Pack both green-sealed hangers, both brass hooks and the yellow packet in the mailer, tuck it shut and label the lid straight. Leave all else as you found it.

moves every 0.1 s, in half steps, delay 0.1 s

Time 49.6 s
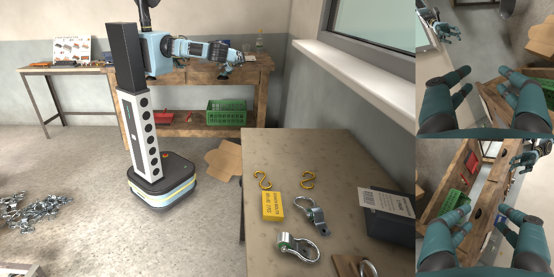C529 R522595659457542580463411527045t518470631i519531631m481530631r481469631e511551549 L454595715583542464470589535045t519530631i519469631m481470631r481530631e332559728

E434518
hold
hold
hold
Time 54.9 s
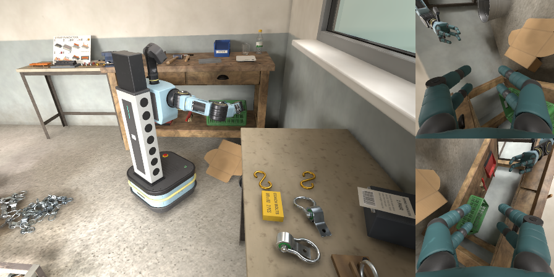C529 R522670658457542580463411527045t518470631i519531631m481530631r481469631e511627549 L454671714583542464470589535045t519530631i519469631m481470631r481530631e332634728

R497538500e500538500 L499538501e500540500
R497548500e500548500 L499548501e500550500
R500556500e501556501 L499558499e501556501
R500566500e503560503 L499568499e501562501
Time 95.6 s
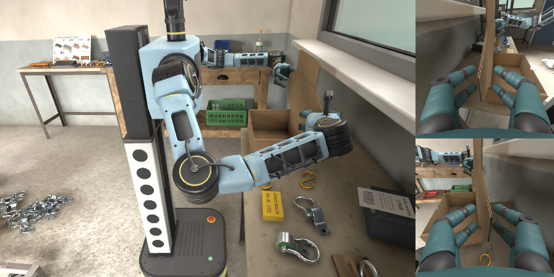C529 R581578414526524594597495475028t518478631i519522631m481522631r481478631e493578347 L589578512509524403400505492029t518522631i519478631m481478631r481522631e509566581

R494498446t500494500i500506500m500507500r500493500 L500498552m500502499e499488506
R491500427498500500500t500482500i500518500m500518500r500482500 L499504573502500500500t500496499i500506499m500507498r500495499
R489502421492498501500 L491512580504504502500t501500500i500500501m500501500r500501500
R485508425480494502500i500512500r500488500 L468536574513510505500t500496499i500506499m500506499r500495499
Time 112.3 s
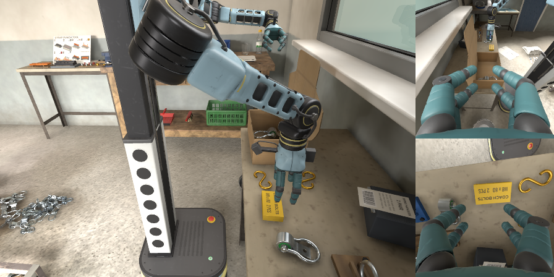C529 R547606367500600505522495597063t518461631i519540631m481540631r481460631e487510339 L576543535493542410400500508025t518521632i519479631m481480631r481521631e503509585

R484532361492504501500
R486524399
R491512441
hold
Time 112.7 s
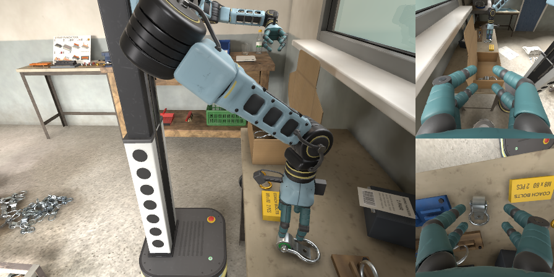C529 R545611346500600502524498597063t518461631i519540631m481540631r481460631e485508338 L576543534493542410400500508025t518521632i519479631m481480631r481521631e503509585

hold
R498500500498502500500
hold
hold
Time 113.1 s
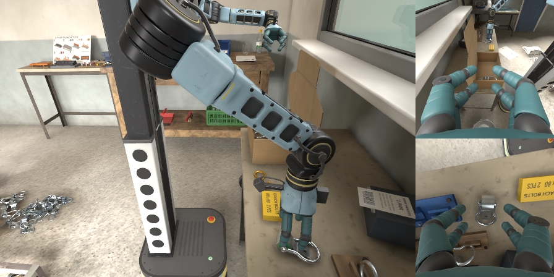C529 R545611342500600501524499597063t518461631i519540631m481540631r481460631e485508338 L576543535493542410400500508025t518521632i519479631m481480631r481521631e503509585

hold
R499522506500504500500
R499544510500508500500t500503500i500496500m500496500r500504500
R499560510500508500500t500504500i500494500m500494500r500506500e518538514
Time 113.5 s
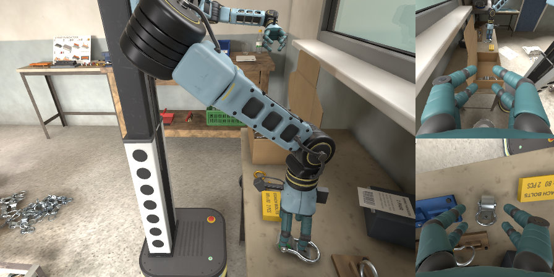C529 R545612343500600500526500597063t518461631i519540631m481540631r481460631e485509338 L576543534493542410400500508025t518521632i519479631m481480631r481521631e503509585

R499562508500508500500i500497500m500497500r500503500
R500558504t500505500i500493500m500494500r500506500
R498554502t500500501i500500501m500501500r500499500
R498538500m500501500r500499500
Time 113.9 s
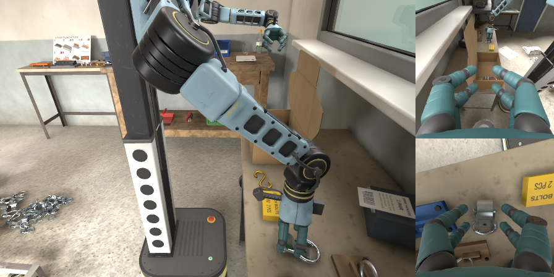C529 R545622344499600501530500596054t518465631i519535631m481535631r481465631e488515341 L576543534493542410400500508025t518521632i519479631m481480631r481521631e503510585

Rt500498500
hold
Rt500505500i500495500m500495500r500505500
hold
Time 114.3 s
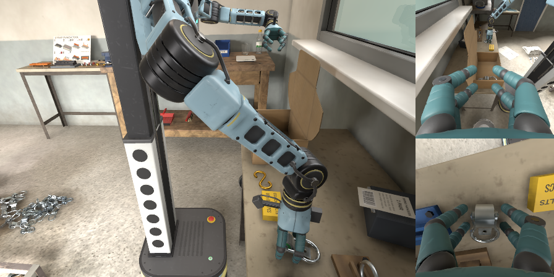C529 R545626344499600501530500595055t518464631i519535632m481536631r481464631e489519342 L576543534493542410400500508025t518521632i519479631m481480631r481521631e503510585

Rt500505500i500495500m500495500r500505500
Rt500505500i500494500m500495500r500505500
Rt500505500i500494500m500495500r500505500
Rt500505500i500494500m500495500r500505500
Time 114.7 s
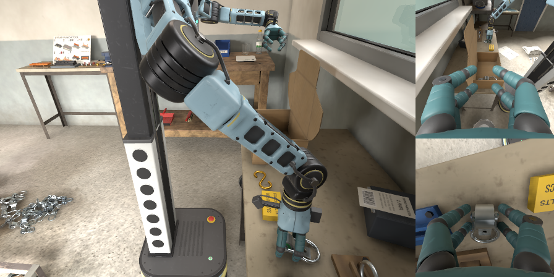C529 R545627344499600501530500595044t518470631i519530632m481531631r481470631e489519342 L576543535493542410400500508025t518521632i519479631m481480631r481521631e503510585

Rt500505500i500494500m500495500r500501500
Rt500505500i500494500m500500499r500499500
Rt500505500i500494500m500500499
Rt500505500i500494500
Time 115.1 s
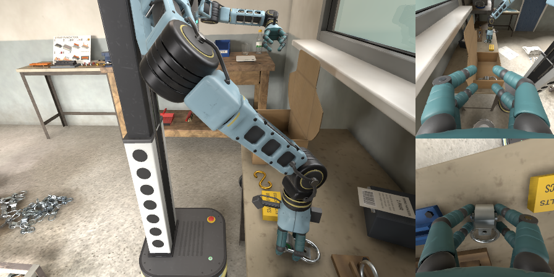C529 R545627344499600501530500595030t518476631i519523632m481528631r481471631e489519342 L576543535493542410400500508025t518521632i519479631m481480631r481521631e503510585

Rt500505500i500497500r500501500
Rt500503499i500495498m500496500r500505499
Rt500506497i500488495m500489498r500511497
Rt500510496i500482493m500483496r500517496
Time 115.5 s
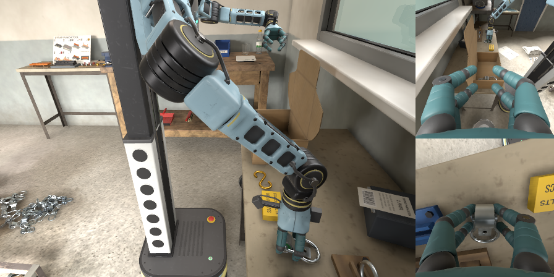C529 R545627344499600500530500595025t518480632i519521632m481529631r481471631e489519342 L576543534493542410400500508025t518521632i519479631m481480631r481521631e503510585

R498496502t500511496i500482493m500483496
R498474502r500516496
R498450500
R498430500t500510497
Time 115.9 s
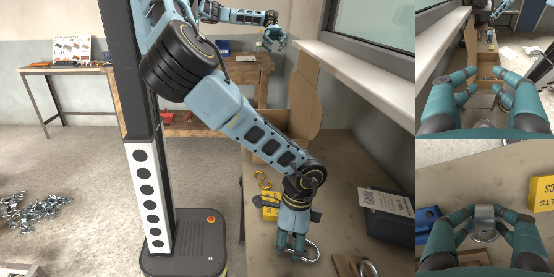C529 R545626344499600501530500595023t518480631i519519631m481527631r481472631e489518342 L576543534493542410400500508025t518521632i519479631m481480631r481521631e503510585

R498422500
R498440500
hold
hold
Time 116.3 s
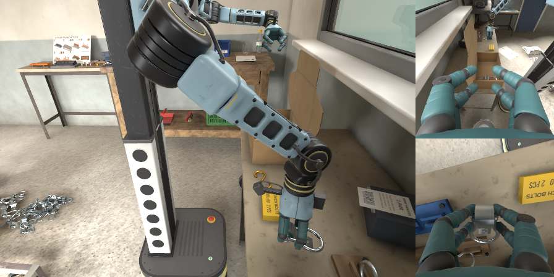C529 R545616344500600500530500595023t518480631i519519631m481527631r481472631e487511339 L576543534493542410400500508025t518521632i519479631m481480631r481521631e503510585

hold
hold
R498496500
hold
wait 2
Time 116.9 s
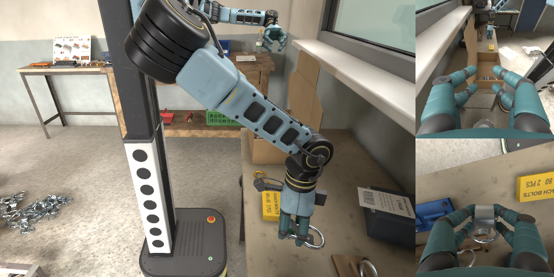C529 R545614344499600501530500595023t518480631i519519631m481527631r481472631e486510339 L576543534493542410400500508025t518521632i519479631m481480631r481521631e503510585

R498498502
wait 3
R502470538498498498500
R507442574494496499500
R510420604492494501500
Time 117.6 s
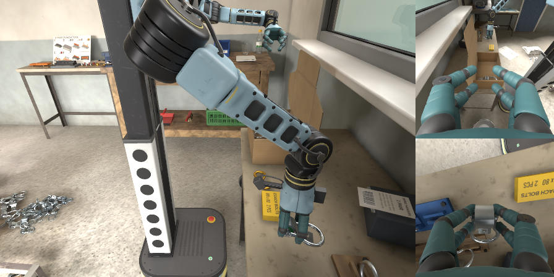C529 R545612347499600500529500596023t519480631i519519631m481527631r481472631e486510339 L576543534493542410400500508025t518521632i519479631m481480631r481521631e503510585

R512412615492492501500
R512408619492492501500
R512408619494492501500
R512408619494492501500
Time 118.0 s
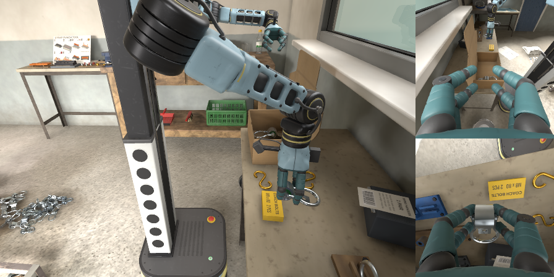C529 R547599364499600495526505597023t519480631i519519631m481527631r481472631e486507338 L576543535493542410400500508025t518521632i519479631m481480631r481521631e503510585

R512412621494492501500
R513420625492492503500
R515428631492494501500
R518440635492492501500e585566552
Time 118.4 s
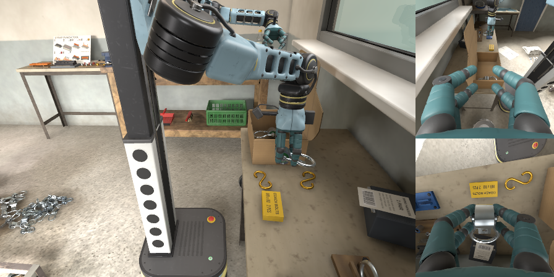C529 R549586383499600491522509597023t519480631i519519631m481527631r481472631e491511340 L576543534493542410400500508025t518521632i519479631m481480631r481521631e503510585

R520450639494492501500e594566565
R523456640494492501500
R523460642494492501500
R523466644492492501500e609542604
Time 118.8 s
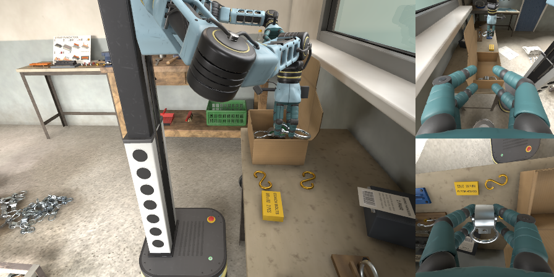C529 R553579404498599487518513598023t519480631i519519631m481527631r481472631e505522349 L576543535493542410400500508025t518521632i519479631m481480631r481521631e503509585

R523474644492492501500e613514607
R523486644494492501500e614488609
R525500640494492501500e604478615
R524518638494492501500
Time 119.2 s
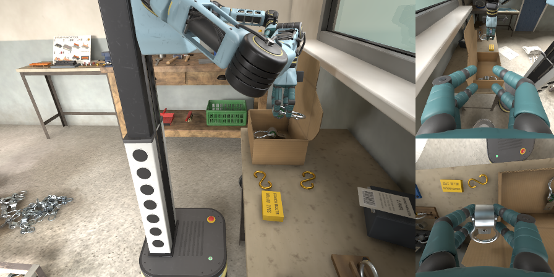C529 R557575427498599483514517598023t519480631i519519631m481527631r481472631e522526365 L576543535493542410400500508025t518521632i519479631m481480631r481521631e503509585

R526532634494494501500
R522546622494494499500
R518558603496494498500
R512576567
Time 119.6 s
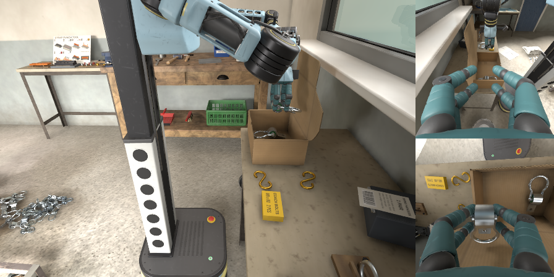C529 R561581447497598479510522597023t518480631i519519631m481527631r481472631e534526385 L576543535493542410400500508025t518521632i519479631m481480631r481521631e503509585

R506592532
R502606502
R498616482502498500500
R497618472
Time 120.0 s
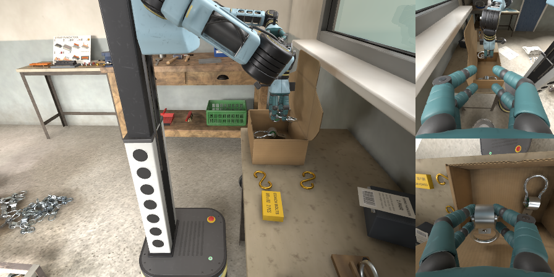C529 R563595454498597478509523597023t518480631i519519631m481527631r481472631e534530396 L576543535493542410400500508025t518521632i519479631m481480631r481521631e503509585

R494620468
R493614471
R493606471
R495588474
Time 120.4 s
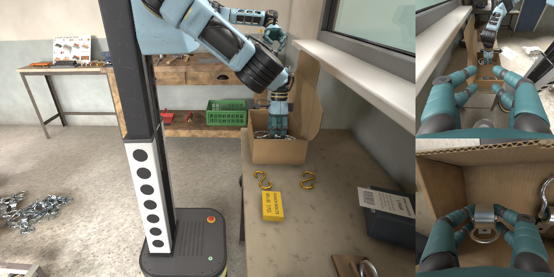C529 R563613450497597478508523597023t518480631i519519631m481527631r481472631e530535397 L576543535493542410400500508025t518521632i519479631m481480631r481521631e503509585

R495570478t500507498i500487496m500487496r500512497
R496544484t500502499i500496499m500496499r500504499
R497522490t500499500i500501500m500501500r500499500
Rt500497500i500503500m500503500r500497500
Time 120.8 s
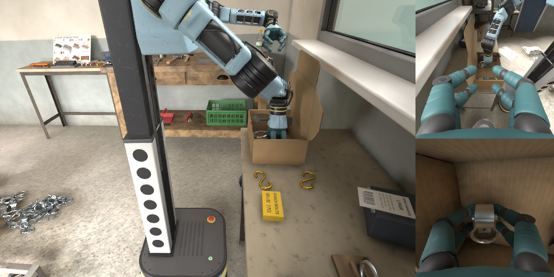C529 R562624447498597478508522597024t519479631i519520631m481528631r481472631e527539399 L576543535493542410400500508025t518521632i519479631m481480631r481521631e503509585

Rt500495500i500505500m500505500r500495500
Rt500488500i500513499m500508500r500493500
R498500498t500490500i500511499m500503500r500497500
Rt500494500i500507500r500500501
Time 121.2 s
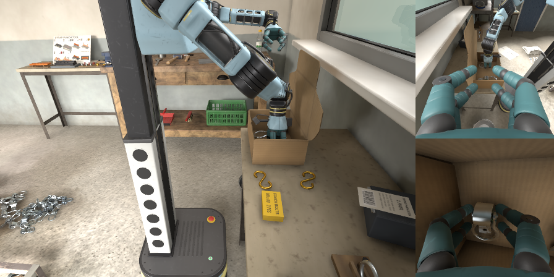C529 R562624447498598478508522597042t519470631i519528631m481533631r481466631e527539399 L576543535493542410400500508025t518521632i519479631m481480631r481521631e503509585

Rr500501500
Rr500501500
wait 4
R498500496
hold
hold
hold
R498452498
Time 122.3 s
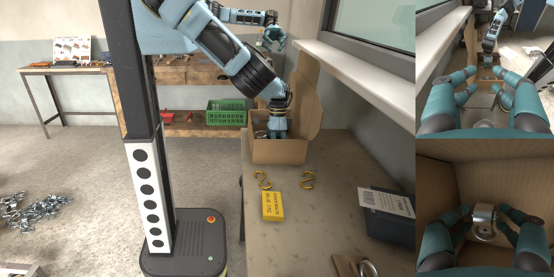C529 R562625447498598478508522597049t519467631i519533631m481533631r481467631e527539399 L576543535493542410400500508025t518521632i519479631m481480631r481521631e503509585

R500406498
R500366498
R497356494t500494500i500506500m500506500r500494500
R494366485500494500500t500486500i500514500m500514500r500486500
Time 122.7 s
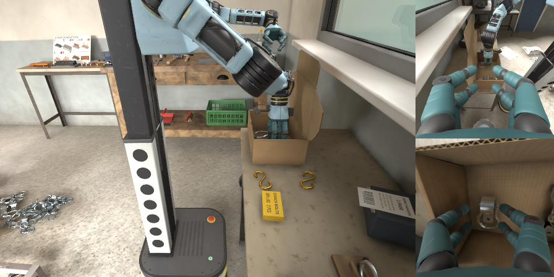C529 R562611447498598479508521597050t519467631i519533631m481533631r481467631e529537394 L576543535493542410400500508025t518521632i519479631m481480631r481521631e503509585

R491388473500486502500
R484424452500474504500t500492500
R478456432503462506500
R474480418505454505500
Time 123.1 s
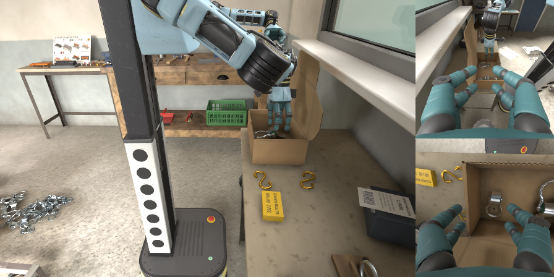C529 R561595442500598479500521598076t518454631i519546631m481546631r481454631e531531386 L576543535493542409400500508025t518521632i519479631m481480631r481521631e503509585

R471494411507450505500
R471500409507448505500
R469502409507448507500
R471504409505448507500e456462417
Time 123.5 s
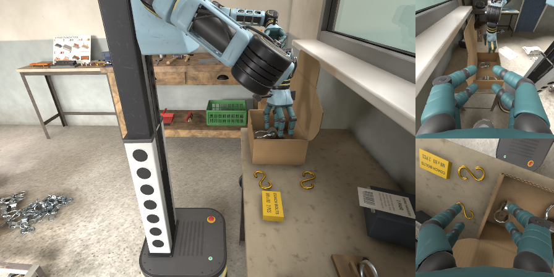C529 R557594429502599483473517595077t518453631i519546631m481547631r481454631e526528371 L576543535493542410400500508025t518521632i519479631m481480631r481521631e503509585

R471506411505448507500e452460419
R473510411507448505500e449460425
R473516411507448505500
R474520412507448505500
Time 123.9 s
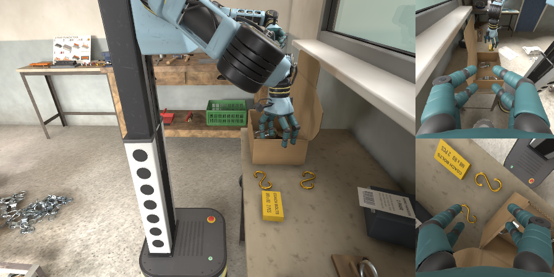C529 R553595415503599487447513584077t518453631i519546631m481547631r481454631e518522358 L576543535493542410400500508025t518521632i519479631m481480631r481521631e503509585

R474526412507448505500
R476532414507448505500
R476536416507448505500
R476538416507446505500
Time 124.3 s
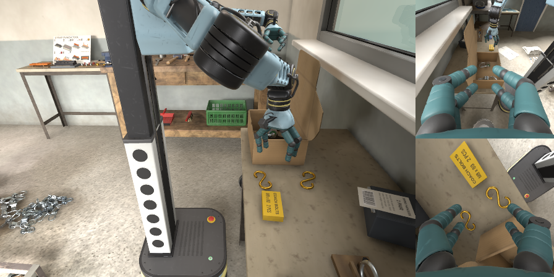C529 R550599402503600492425508566077t518453631i519546631m481547631r481454631e509516349 L576543535493542410400500508025t518521632i519479631m481480631r481521631e503510585

R478538416507446505500
R478538416507446505500
R478538416507448505500
R478538418507448505500
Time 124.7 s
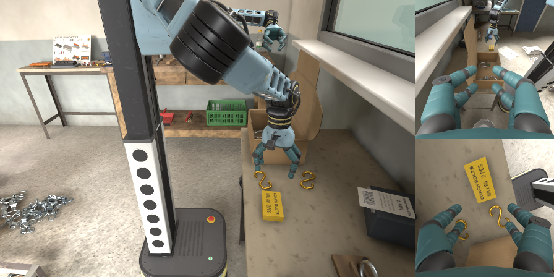C529 R546605389502600496409503542077t518453631i519546631m481547631r481454631e501512343 L576543535493542410400500508025t518521632i519479631m481480631r481521631e503510585

R478538420506450503500
R483528442504464502500
hold
hold
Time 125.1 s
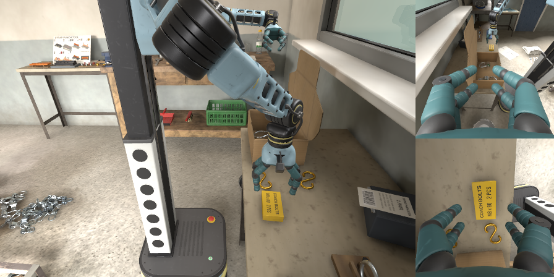C529 R544611378500600500402500519077t518453631i519546631m481547631r481454631e496510341 L576543535493542410400500508025t518521632i519479631m481480631r481521631e503510585

R498502496500496500500
hold
hold
hold
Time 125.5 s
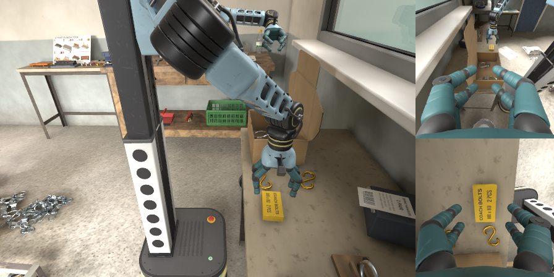C529 R543611377500600500401500517077t518453631i519546631m481547631r481454631e495509340 L576543535493542410400500508025t518521632i519479631m481480631r481521631e503510585

R498522500
R496544500500498500500t500504500i500497500m500496500r500503500
R496560500i500495500m500494500r500506500
R496564500t500503500i500497500m500497500r500503500
R498560500t500504500i500495500m500495500r500505500
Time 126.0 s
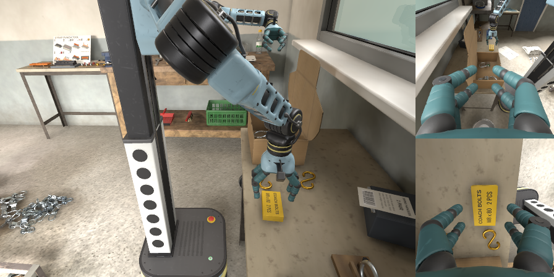C529 R543617378500600500401500516072t518456631i519544631m481544631r481456631e497512342 L576543535493542410400500508025t518521632i519479631m481480631r481521631e503510585

R498554500t500501500i500500499m500501500r500499500
R498536500t500499500i500501500m500501500r500499500
hold
Rt500499500i500501500
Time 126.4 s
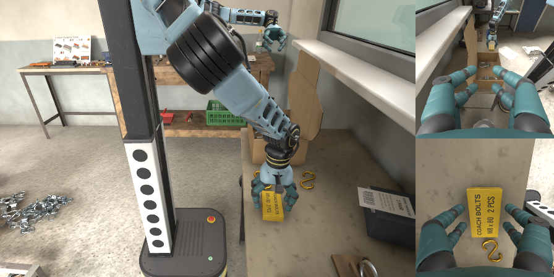C529 R543625378500600500401500516068t519458631i519542631m481543631r481458631e500517344 L576543535493542410400500508025t518521632i519479631m481480631r481521631e503510585

Rt500505500i500495500m500495500r500505500
Ri500495500
R498500500t500505500i500495500m500495500r500505500
Rt500505500i500495500m500495500r500505500
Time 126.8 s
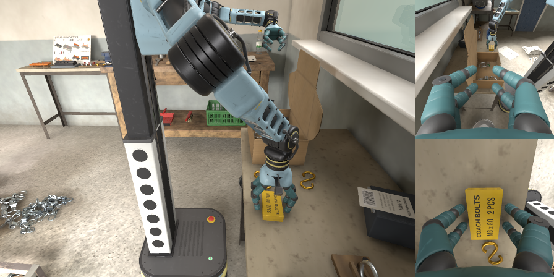C529 R543626378500600500401500516063t519461631i519540631m481540631r481460631e500517345 L576543535493542410400500508025t518521632i519479631m481480631r481521631e503510585

Rt500505500i500495500m500495500r500505500
Rt500505500i500495500m500495500r500505500
Rt500505500i500495500m500495500r500505500
Rt500499500i500499500m500499500r500505500
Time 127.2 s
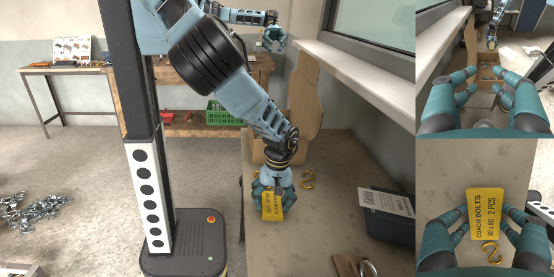C529 R543626378500600500401500516053t519466631i519535631m481535631r481465631e500517345 L576543535493542410400500508025t518521632i519479631m481480631r481521631e503510585

Rt500503499i500495499m500495499
Rt500506499i500490499m500490499r500509499
R498496498t500507499i500489498m500489498r500510498
R498474500
R498450500
R500432500
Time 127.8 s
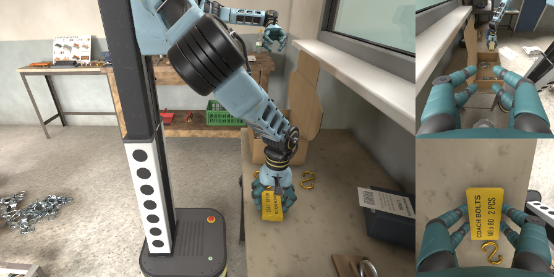C529 R543626378500600500401500516050t519467631i519534631m481533631r481467631e500517344 L576543535493542410400500508025t518521632i519479631m481480631r481521631e503510585

R500426500
R498444500
hold
hold
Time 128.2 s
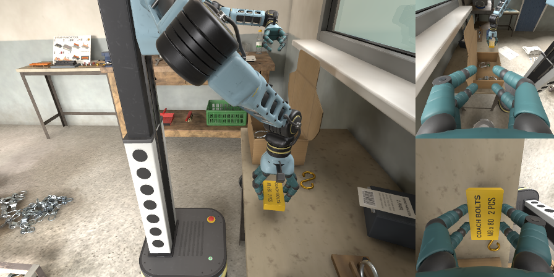C529 R543615378500600500401500516050t519467631i519533631m481533631r481467631e496512341 L576543535493542410400500508025t518521632i519479631m481480631r481521631e503510585

hold
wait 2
R498498498
hold
R502484514500508500500
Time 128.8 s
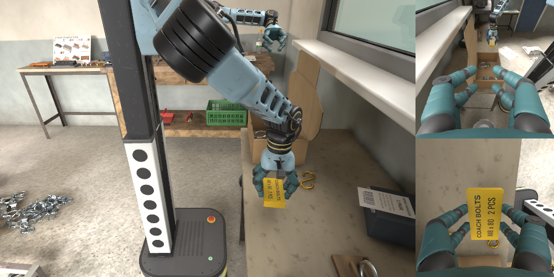C529 R543614378500600500401500516050t519467631i519533631m481533631r481467631e496511341 L576543535493542410400500508025t518521632i519479631m481480631r481521631e503510585

R509462539500524500500
R516438565500538500500e521494506
R519424578500546500500e529494509
R520420584500550500500
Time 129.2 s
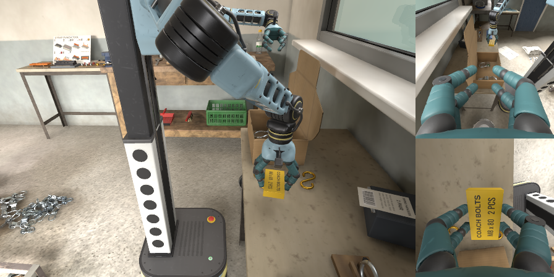C529 R545608384500600500404500528050t519467631i519533631m481533631r481467631e497511341 L576543534493542410400500508025t518521632i519479631m481480631r481521631e503510585

R520418586500552500500
R520422588500552500500
R523430592500552500500
R525444596500552502500
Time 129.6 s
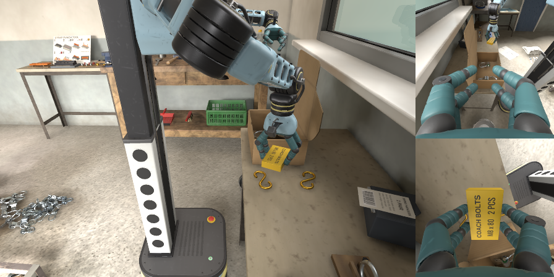C529 R548596397500600500415500553050t519467631i519533631m481533631r481467631e502510343 L576543535493542410400500508025t518521632i519479631m481480631r481521631e503509585

R528456601502552500500
R531472605502552500500
R531484609502552500500
R533492613500552500500
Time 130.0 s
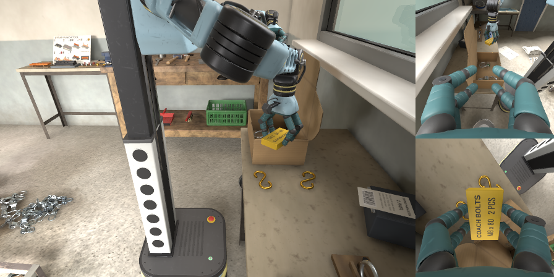C529 R553589413500600500433500575050t519467631i519533631m481533631r481467631e512514349 L576543535493542410400500508025t518521632i519479631m481480631r481521631e503509585

R536496615500554500500
R536498617500554500500e571532592
R536498617502552500500
R536498617502552498500
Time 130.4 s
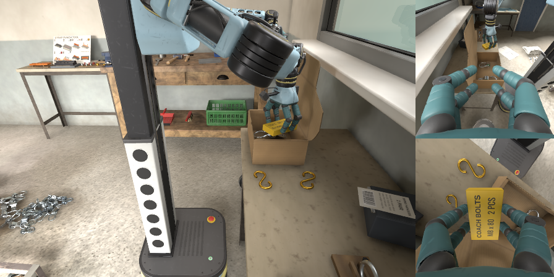C529 R559589431499600500458500591050t519467631i519533631m481533631r481467631e523521362 L576543535493542410400500508025t518521632i519479631m481480631r481521631e503509585

R536498615502552498500
R534498615500552498500
R533500613500552498500
R531510605502548498500
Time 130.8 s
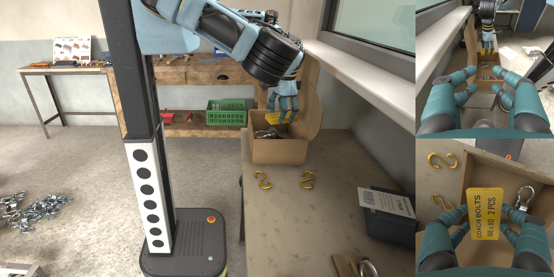C529 R565589449499600500484500599050t519467631i519533631m481533631r481467631e532525378 L576543535493542410400500508025t518521632i519479631m481480631r481521631e503509585

R527526589502540498500
R520552564502530498500
R510580537
R504604516
